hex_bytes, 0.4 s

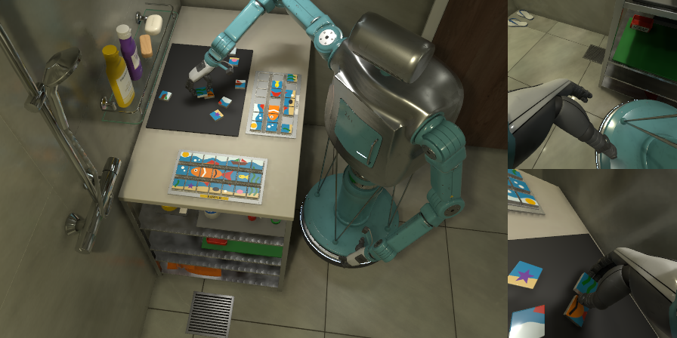R -210 1356 1236, 0 100 1, -97 0 -26, 35, tips 15 21 125, 21 71 126, 4 72 126. L 388 1747 739, 4 75 66, 69 -50 52, 96, tips 15 12 123, 21 -106 124, 4 -106 125. Base. Camera 2219, 0 84 54, 100 0 0

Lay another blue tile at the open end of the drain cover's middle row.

7E463A803805808448C98800800800800800800800800800800800800800800800000800800800800800800800800800800800800
